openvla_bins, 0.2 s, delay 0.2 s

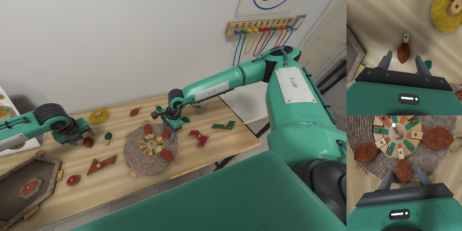R -28 91 607, -20 75 63, -60 -60 53, 66. L -432 111 559, -16 51 84, 72 -52 45, 66. Base. Camera 1343, 0 -66 -75

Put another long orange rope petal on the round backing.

126 118 119 128 131 131 154 128 128 128 128 128 128 154 128 128 128
